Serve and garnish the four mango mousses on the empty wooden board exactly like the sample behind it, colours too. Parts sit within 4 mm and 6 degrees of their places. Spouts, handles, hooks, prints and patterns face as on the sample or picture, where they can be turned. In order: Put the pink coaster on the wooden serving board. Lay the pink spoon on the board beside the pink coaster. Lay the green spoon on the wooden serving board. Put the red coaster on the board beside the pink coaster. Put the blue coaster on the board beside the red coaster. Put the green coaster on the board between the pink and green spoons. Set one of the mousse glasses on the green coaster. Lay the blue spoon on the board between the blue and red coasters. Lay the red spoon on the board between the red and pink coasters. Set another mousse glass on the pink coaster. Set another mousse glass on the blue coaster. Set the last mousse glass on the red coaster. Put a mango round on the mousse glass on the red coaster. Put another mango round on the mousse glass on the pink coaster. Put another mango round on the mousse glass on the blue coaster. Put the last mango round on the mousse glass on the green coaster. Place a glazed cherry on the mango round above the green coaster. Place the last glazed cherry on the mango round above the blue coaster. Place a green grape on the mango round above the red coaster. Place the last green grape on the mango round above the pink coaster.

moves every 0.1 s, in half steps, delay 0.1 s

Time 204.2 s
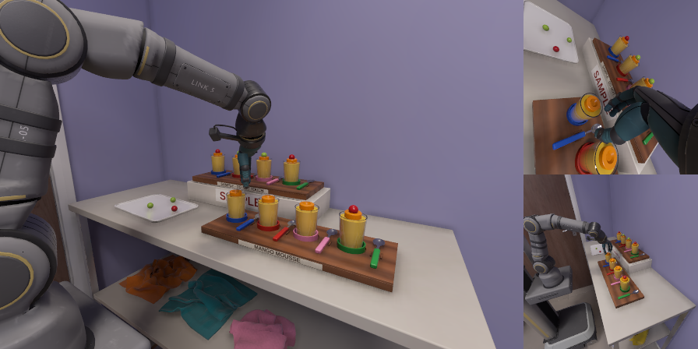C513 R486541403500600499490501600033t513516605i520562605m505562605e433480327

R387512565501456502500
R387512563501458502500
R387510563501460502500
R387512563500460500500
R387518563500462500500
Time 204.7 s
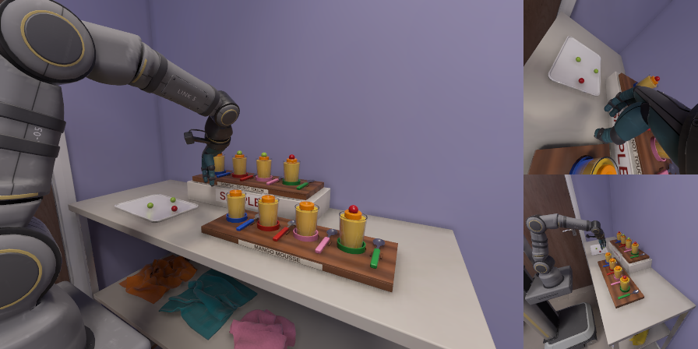C513 R460543417500600499458500591033t513516605i520562605m505562605e432481331

R389528563502464499500
R394540561503468501500
R409560554501474502500
R426574541501482502500
R454574525500490500500
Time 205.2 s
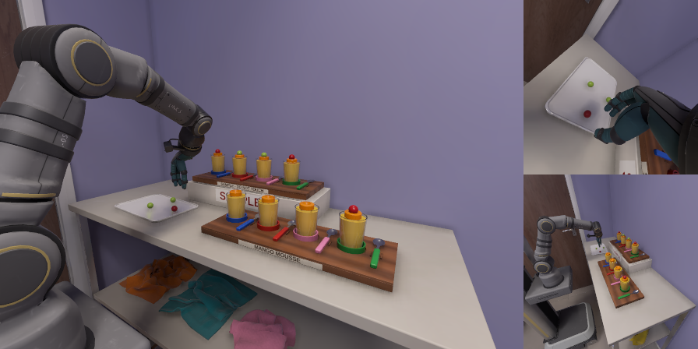C513 R436551431500600499435500576033t513516605i520562605m505562605e433484341

R477558512
R493534505
hold
R502502499
R502500499
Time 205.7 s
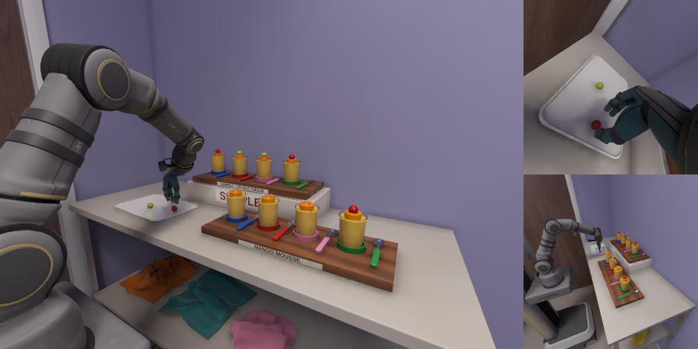C513 R429562435500600499432501573033t513516605i520562605m505562605e435487346

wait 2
R502508499503500501500t500502500i500498500m500498500
R504518499
R504528499
R504532499
R502528499
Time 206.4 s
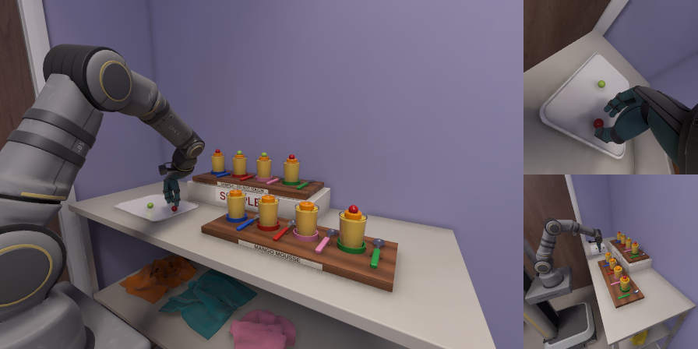C513 R429565435499600500432499573029t513518605i520560605m505560605e436488347

R502520499
hold
hold
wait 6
Rt500505500i500495500m500495500
R502500499499500498500
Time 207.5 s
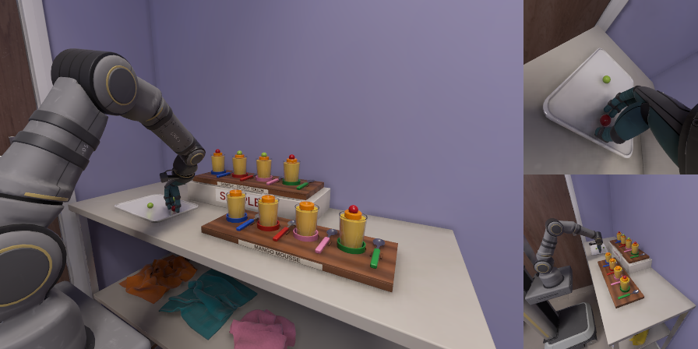C513 R430569435499600500432499573029t513518605i520560605m505560605e437489348

Rt500505500i500494500m500494500
Rt500505500i500494500m500494500
Rt500504500i500494500m500494500
R502498499t500505500i500494500m500494500
Rt499500500m500499500
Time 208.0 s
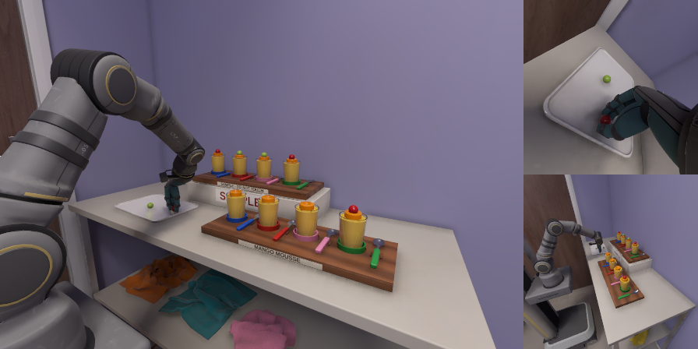C513 R430570435500600500432500573015t513525605i520552606m505552606e436489348

R504492499t500505499i499498499m500498499
R509476495t500508497i499498498m500498498
R522454490
R547434477t501509498i500496499m500496499
R571424466
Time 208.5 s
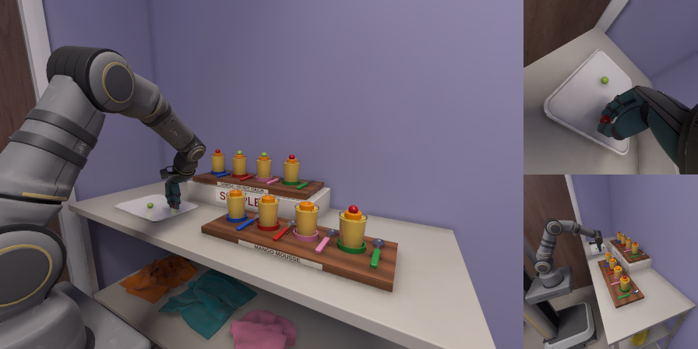C513 R431566434500600500432500573012t513526604i520551605m505551605e436488347

R590426455i499495499
R599432450t500507498m500495498
R607440447
R608444447
R610450446
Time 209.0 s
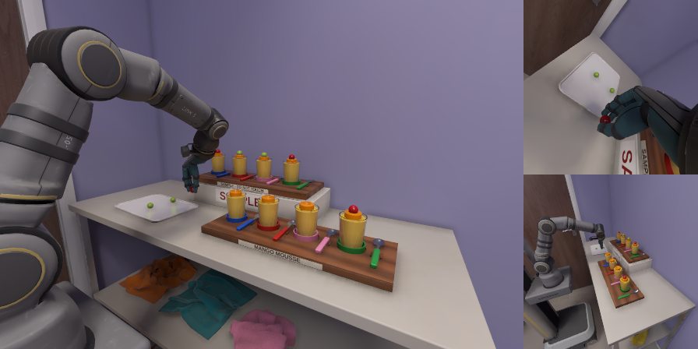C513 R450550424500600500432500573011t513526605i520550605m506550606e437484339

R610454446
R610462446
R605472448
R581490461
R553506475
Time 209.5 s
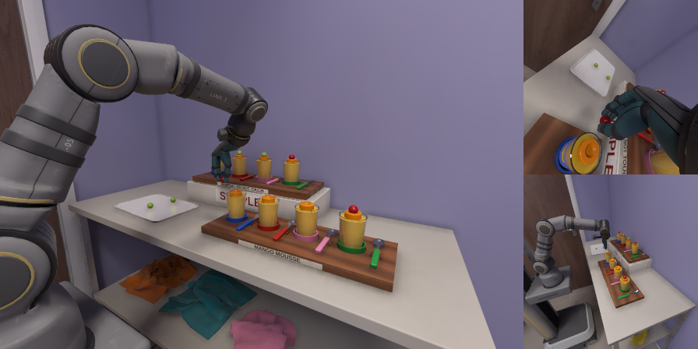C513 R475540412500600500432500573011t513526605i520550605m506550606e443486337

R526512489
hold
hold
hold
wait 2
R498506501
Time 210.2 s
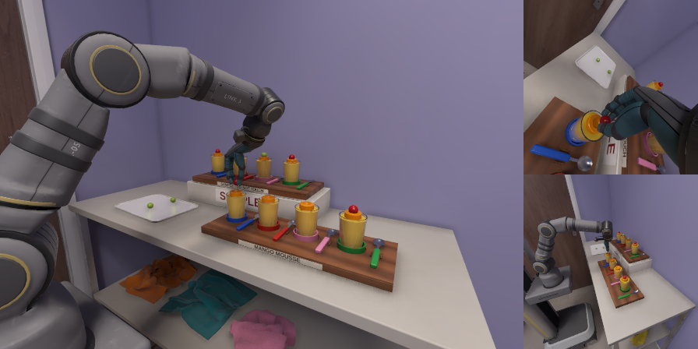C513 R482542409500600500432500573011t513526605i520550605m506550606e447487337

R498512501
R496518501
R498520501
R498518501
R500514500
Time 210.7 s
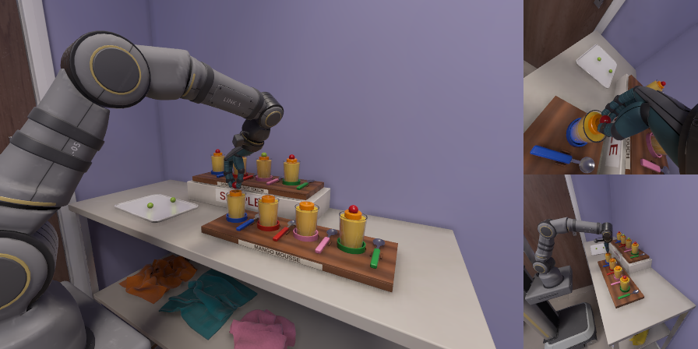C513 R481544409500600500432500573011t513526605i520550605m506550606e446487337

hold
hold
hold
R502500499498500501500t501506499i500497500m500497499
Rt500502500i500499500m500499500
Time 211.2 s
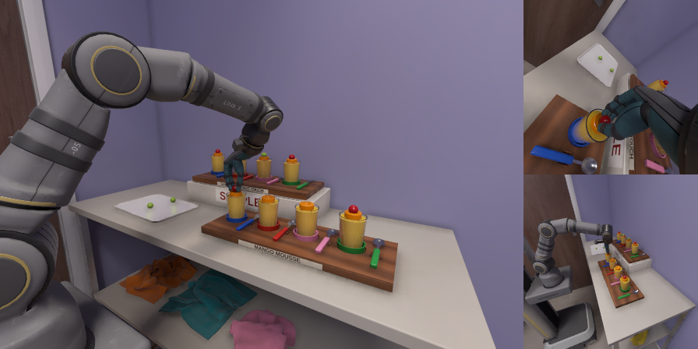C513 R481546409500600500432500573011t513526605i520550605m506550606e447487337

Rt500499500i500501500m500501500
Rt500499500m500501500
Rt500498500i500502500m500502500
R500498500t500498500i500503500m500503500
R500490500t500495500i500508500m500508500
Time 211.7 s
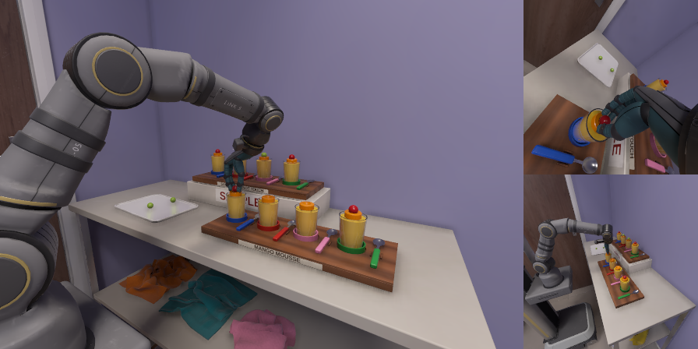C513 R481546409500600499432500573015t513523605i520552606m506552606e447488337

R498478501t500492499i500511499m500512499
R490454508t500494500m500509500
R477434519i500505500m500504500
R451436541t500499500
R427454558
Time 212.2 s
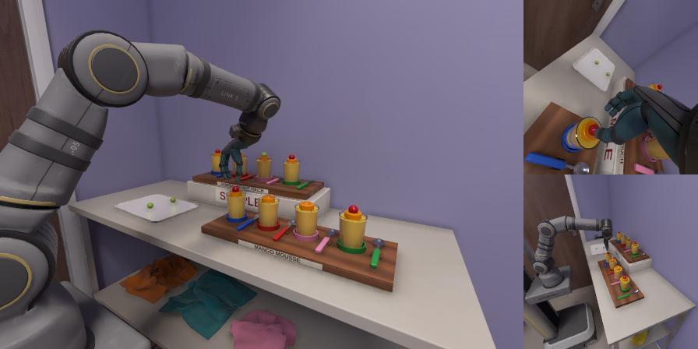C513 R478538411500600499432501573033t513516605i520562605m506562605e446487337

R410486570
R407510573
R407532573
R407540573
R409546573
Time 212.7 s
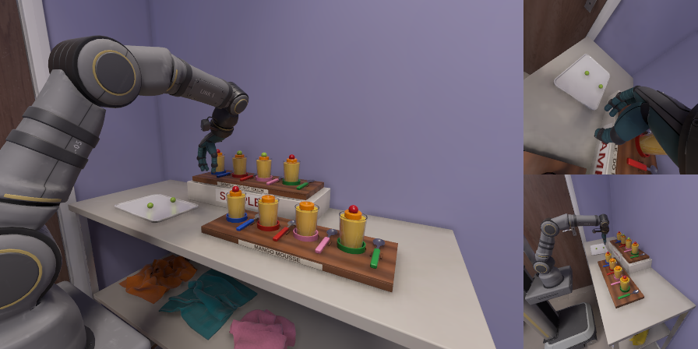C513 R459537427500600499432501573033t513517605i520563606m506562605e441487341

R409546573
R411546572
R410546570
R410548570
R412552569e477534555
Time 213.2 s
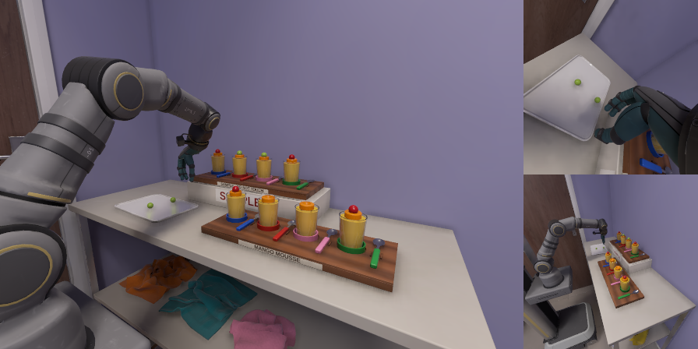C513 R438548443500600499432501573033t513517605i520563606m506562605e438491350

R419558565e475538556
R427560558
R448554540
R468542524
R486524509
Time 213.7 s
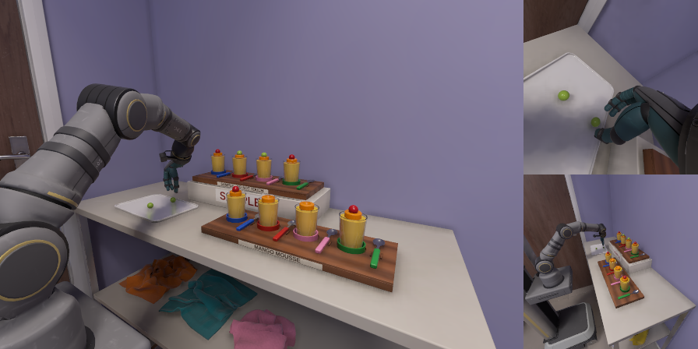C513 R422561456500600499432501573033t513517605i520563606m506562605e433499362

R497512503
hold
hold
hold
R502506499503498501500t500501500i500499500m500499500
R503514501t500505499i500497499m500497499
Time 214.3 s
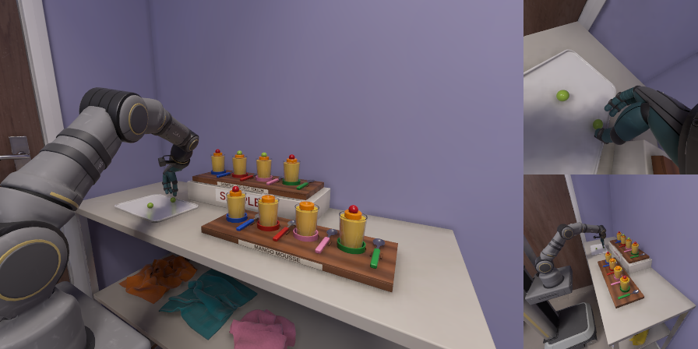C513 R420563457500600499432501573033t513517605i520563606m506562605e433500364

R503524501t500502500i500498500m500498500
R504528501t500504499i500498499m500498499
R504526499t500499500i500499500m500500501
R502518499
R502508499m500501500
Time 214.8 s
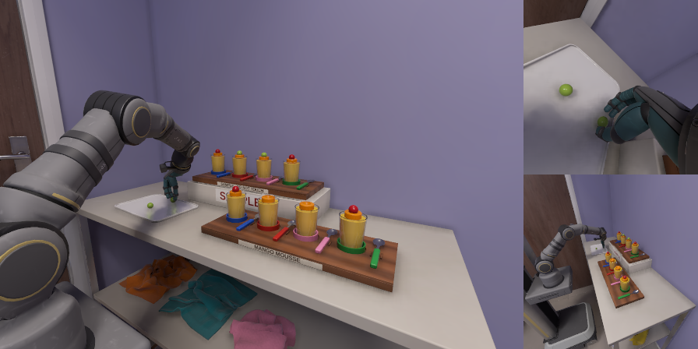C513 R421568457500600500431500573027t513520604i520560605m506560605e434502364

hold
R502500499i500501500
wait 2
Rt500504500i500496500m500496500
hold
Rm500496500
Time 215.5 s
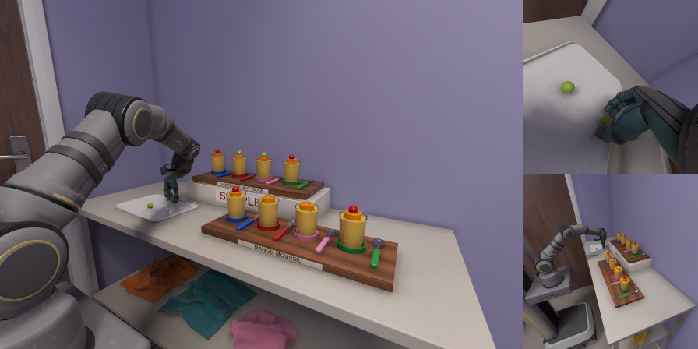C513 R421569457500600500431500573028t513519604i520560605m506560605e434502365

Rt500503500i500496500m500495500
Rt500503500i500496500
Rt500503500i500496500m500496500
Rt500503500i500496500m500495500
R502492499t500503500i500496500
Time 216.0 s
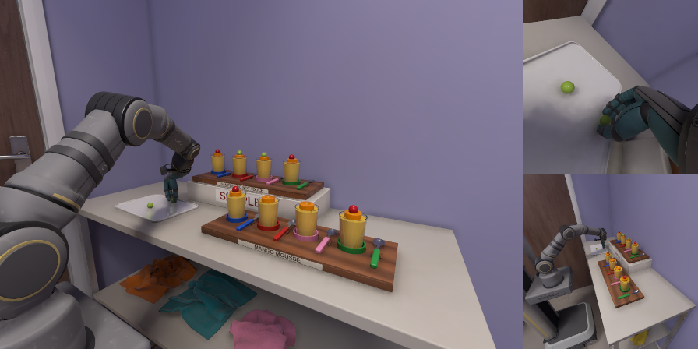C513 R421569457500600500431500573016t513524604i520553605m506553605e434502365

R505474496t500499500i500496500m499500500
R512452492i500495500m500501500
R530428477499502498500t500502500i499500500m500498500
R552416460499504498500t500507499i499499499m500496499
R574418444500506500500i499500499
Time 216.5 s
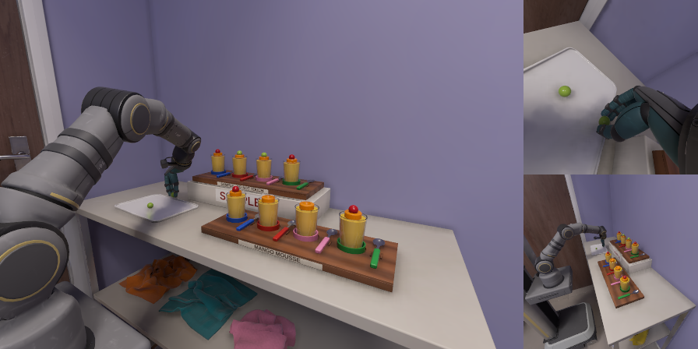C513 R423562456500600500431500573014t513523604i520549606m505552605e434499362

R589430434500508500500i500498499
R599446427500510500500t500504499
R602456423498510501500t500504499
R604464421498510501500t500505499m500497499
R605468420498510501500t500506499
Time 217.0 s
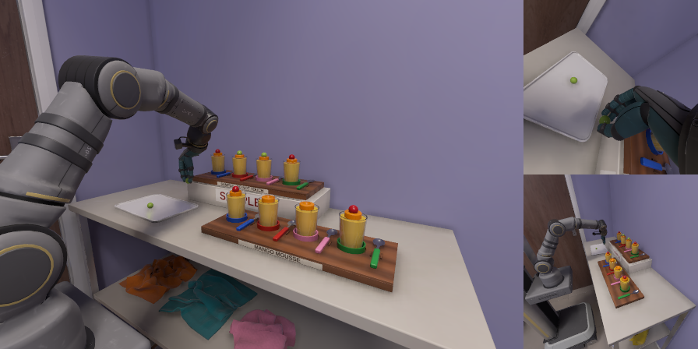C513 R442547441500600501436500577012t513525605i520550605m505550605e437489349

R605470420500512500500t501507498i499497499
R606470422500512500500m500496498
R604472423500512500500
R604472423498512501500
R605472420498512501500
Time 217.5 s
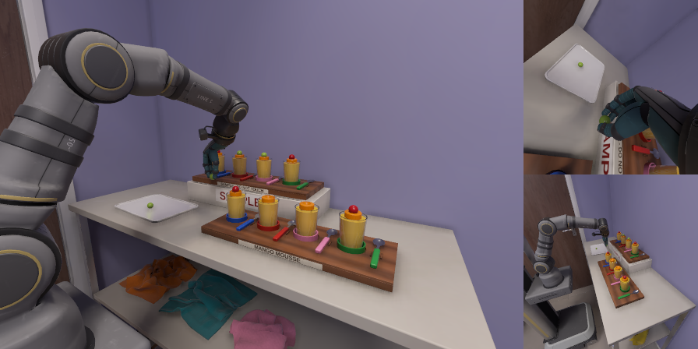C513 R465541424500600501443499582011t513526604i520550605m506550605e440485339

R605472420498512501500
R605476420500510500500
R606484422500508500500
R602500423499508498500
R594518431497506499500
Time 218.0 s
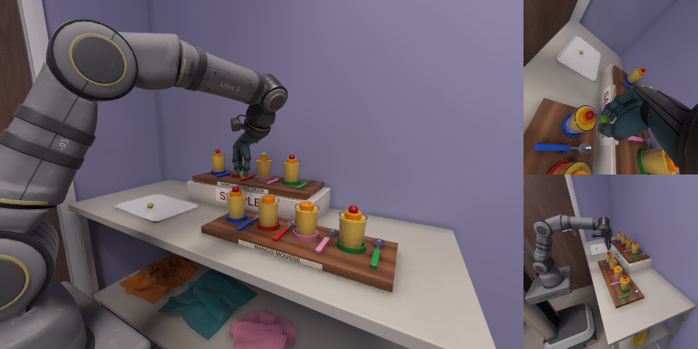C513 R489535406500600501451499587011t513526604i520550605m506550605e445486334

R567534451
R539540471500502500500
R515530488
hold
hold
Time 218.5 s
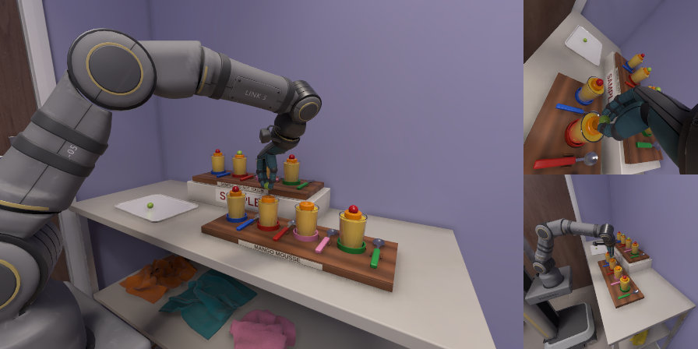C513 R503541395500600500453500588011t513526604i520550605m506550605e451488333

hold
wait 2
R499506504
R499512504
R499518504498500501500
R499520504
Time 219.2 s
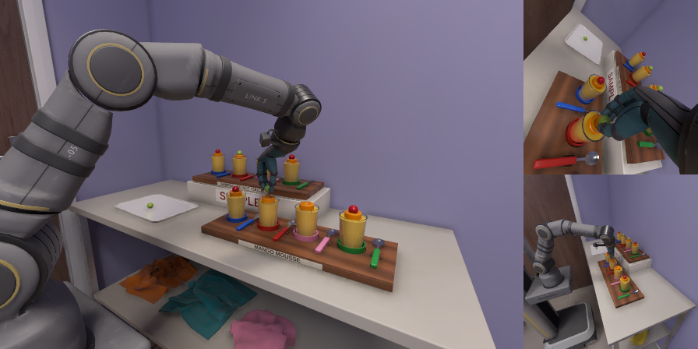C513 R503543396500600500453500588011t513526604i520550605m506550605e451489333

R499518503
R501514502t499506498m500497499
hold
hold
R500500500
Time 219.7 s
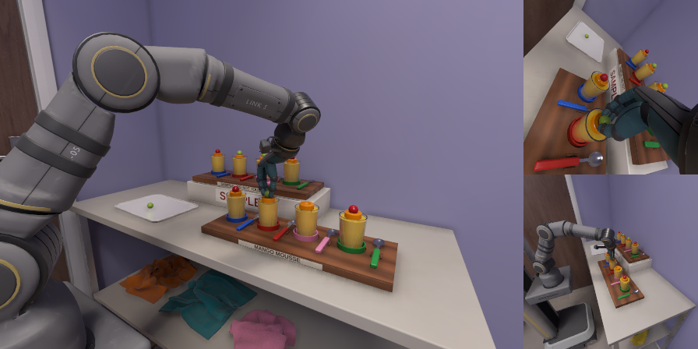C513 R503546396500600499453500588012t512526604i520550605m506550605e452489334

hold
hold
Rt500503500i500499500m500498500
R500500500502500499500t501500500i500501500m500499500
Rt500499500m500501500
Rt500498500i500502500m500502500
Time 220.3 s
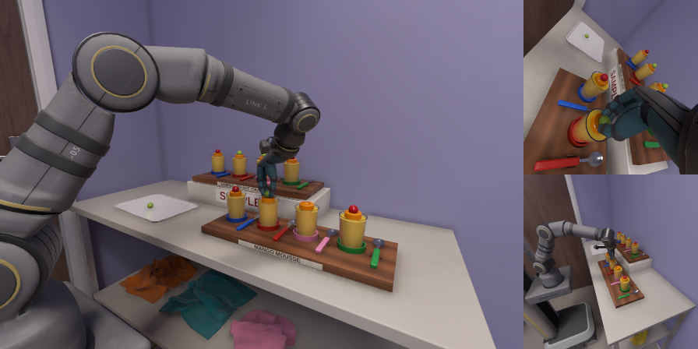C513 R503546396500600500453500588013t512525604i520550605m506551606e452489334

Rt500498500i500502500m500503500
R502498499t500497500i500503500m500503500
R500490500t500492500i500509500m500510499
R496478501t500494500i500509500
R480456509500498500500
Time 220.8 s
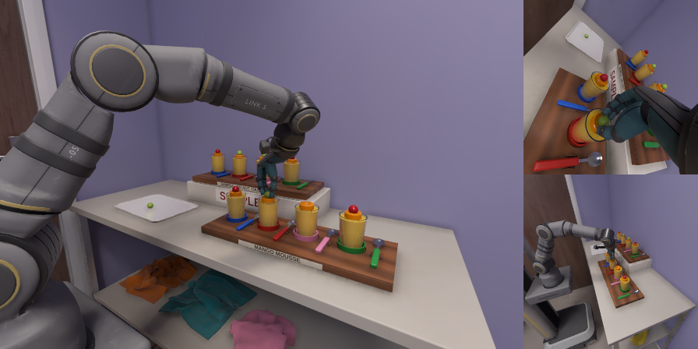C513 R503546396500600500453500588021t512521604i520554605m506555606e452489333

R461440520500496500500
R430444535500490500500
R406464546501484502500i500501500
R391492551501478502500
R387510553500476500500
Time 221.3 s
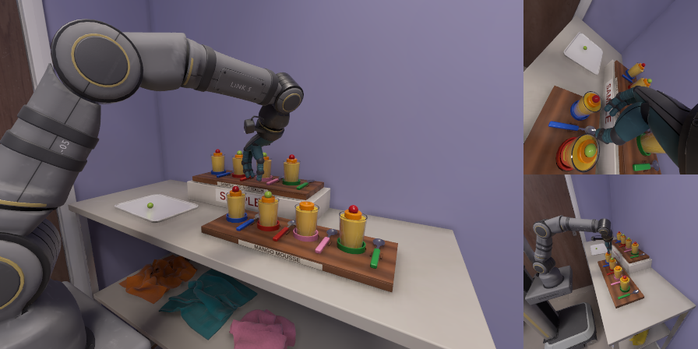C513 R492536401500600500449500586032t512517604i520561605m506562605e446486333

R388522555500474500500
R388526555500472500500
R390530554500470500500
R390530554500468500500
R390530554501468502500
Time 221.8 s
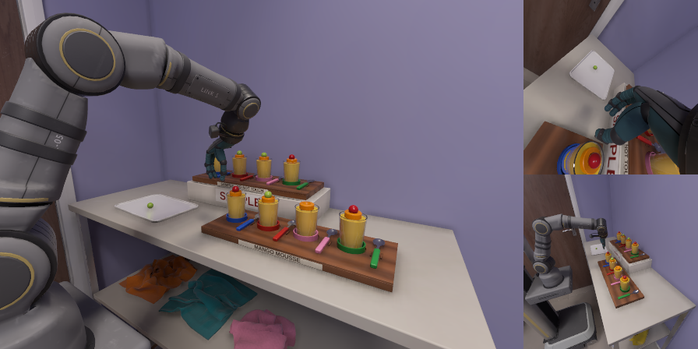C513 R466540414501600500432500574033t512517604i520562605m506562605e439484335

R390530554501468502500
R392530553500468500500
R392530553500468500500
R390530554500468500500e490520550
R389530552501470502500e487524553
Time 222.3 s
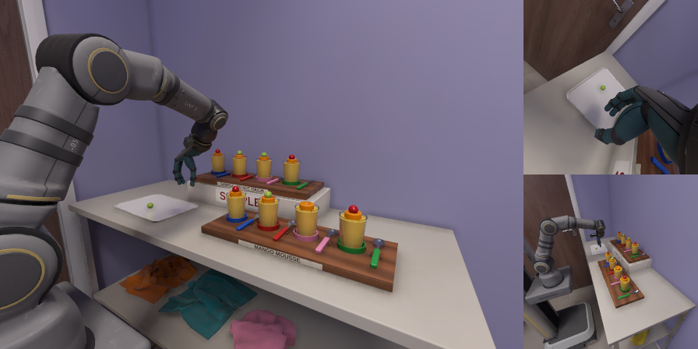C513 R441547426500600500416500554033t512517604i520562605m506562605e438486342

R389534552500472500500
R393536551500474500500
R398542549500478500500
R408546545503482501500
R433546532503488501500
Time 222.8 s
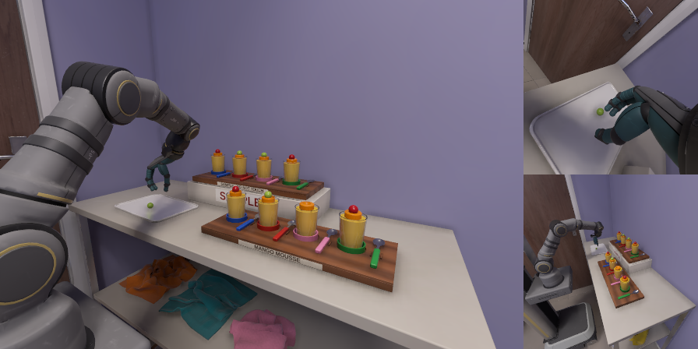C513 R416555437500600499406501535033t512517604i520562605m506562605e435493355

R459540521
R482524509
hold
hold
R504500499500498500500
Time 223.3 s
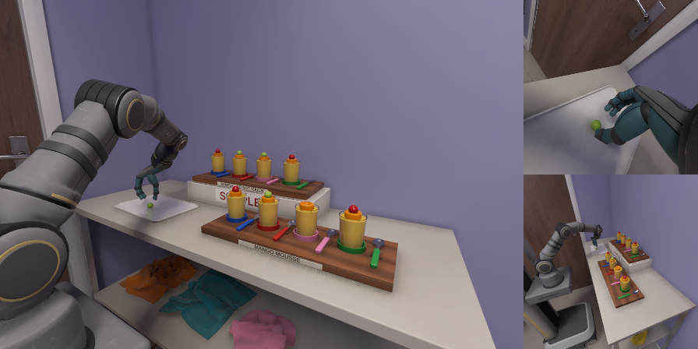C513 R406563442500600500404500530033t512517604i520562605m506562605e433498361

hold
hold
R502498499
hold
hold
R502508499500502500500t501502500
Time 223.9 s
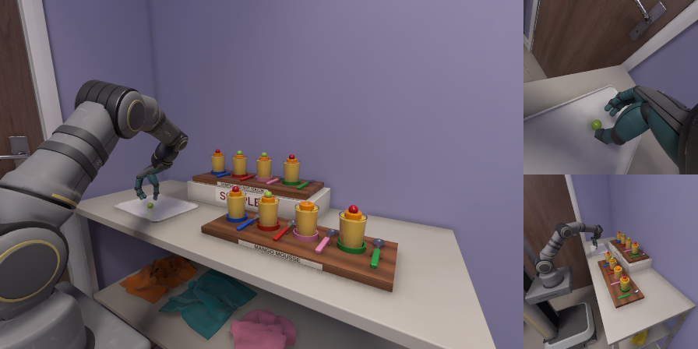C513 R407563442500600500404500529033t512517604i520562605m506562605e433498361

R503516501t501507499i500497500m499497500
R503526501t501502500i500499500m499500500
R503528501t501507499i500497500m500497500
R502526499t500498500i500499500m500499500
R502520499
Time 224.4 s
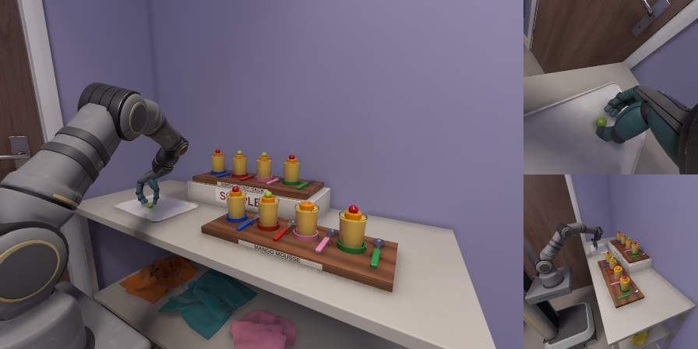C513 R407567443500600500404500530026t513522604i520560605m505561605e433499362

Ri500501500
R502504499
hold
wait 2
Rt500504500i500496500m500496500
hold
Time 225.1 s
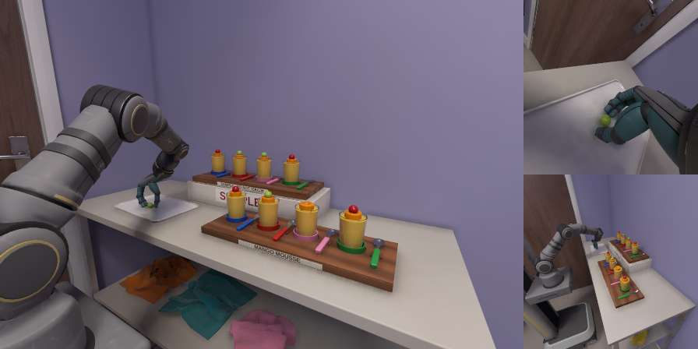C513 R407569443500600500404500530029t513519604i520560605m505560605e434500363

Ri500496500m500496500
Rt500503500i500496500m500496500
Rt500503500i500496500m500496500
Ri500496500m500496500
Rt500503500i500496500m500496500
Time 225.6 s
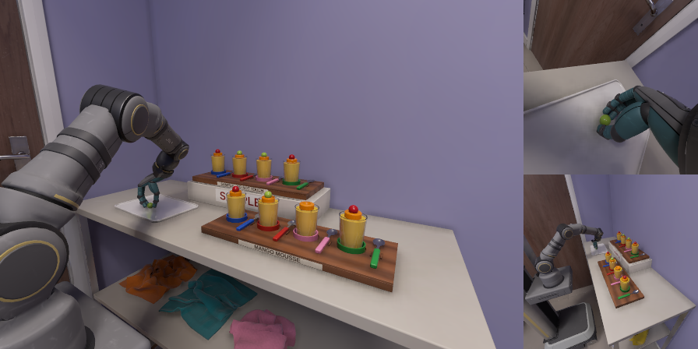C513 R407569443500600500404500530017t513524604i520554605m505554605e434500363

R501494497t500503500i500495500m500496500
R504480494t500498500i500495500m500496500
R512464485501502502500t500502500i500499500m500500499
R527448463501506502500t500506498i499499499m500499499
R546438437500512500500m500500499
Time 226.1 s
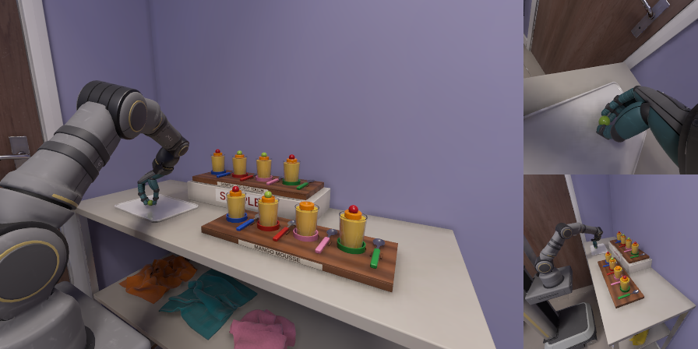C513 R408566441500600500405500530014t513523604i520550606m505550605e434498361

R560442417500520500500t500508498i499498499m500498499
R571452407498524501500t500506499i500496499m500497499
R579462404498530501500
R585470404498532501500
R590474407498534501500
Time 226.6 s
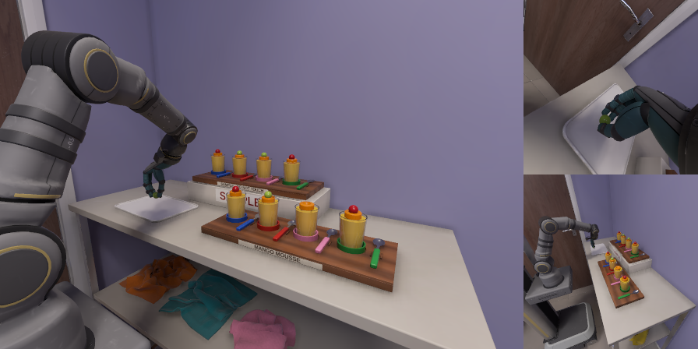C513 R422554423500600501411499546012t513526604i520551605m505551605e433485342

R593478410498536501500
R597478415498540501500
R601478420498542501500
R606478427498542501500
R609478432497542499500
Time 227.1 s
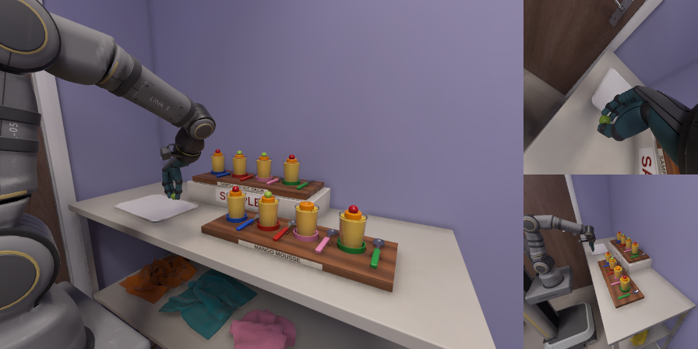C513 R444549403499600501429499571012t513526604i520551605m505551605e426479325

R611478437497544499500
R615478442499544498500
R618478450500544500500
R622478455500542500500
R622480461498540501500
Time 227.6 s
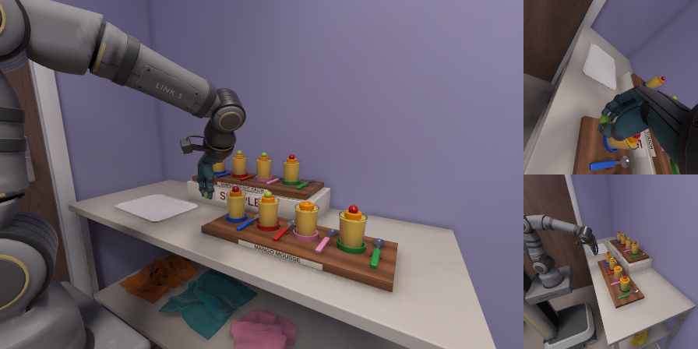C513 R469544390499600501457499590012t513526604i520551605m505551605e424478320

R623480465497540499500
R626480472499538498500
R626480479499536498500
R628484484500534500500
R628488489500532500500
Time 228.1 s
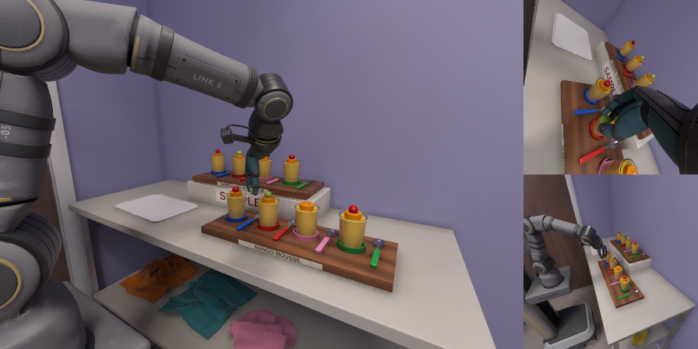C513 R497540383499600500485500599012t513526604i520551605m505551605e434480323

R625494494500528500500t501506499i499497499
R616502499499522498500
R590514502501514497500
R560522502501508497500
R529518503
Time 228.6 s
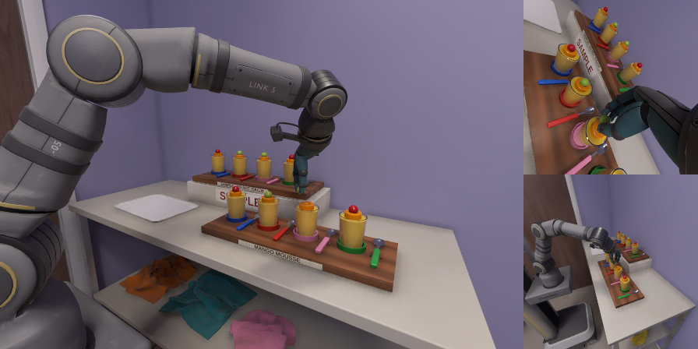C513 R522540382499600500503500600012t513526604i520551605m505551605e450487329

hold
R503502501
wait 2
R501504502
R501510504
R502518506
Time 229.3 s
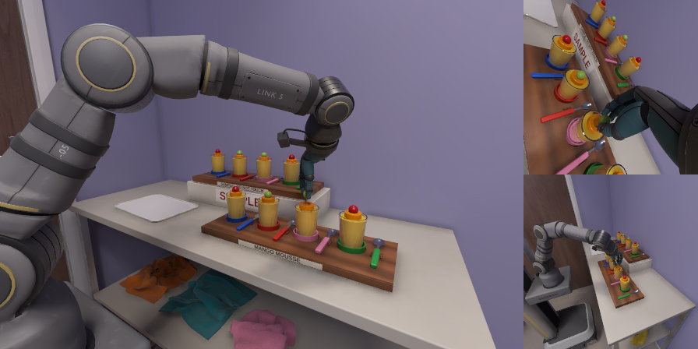C513 R524542382500600500504500600012t513526605i520551605m505551605e453489330

R501520504
R501518502
R500512500
R500506500
hold
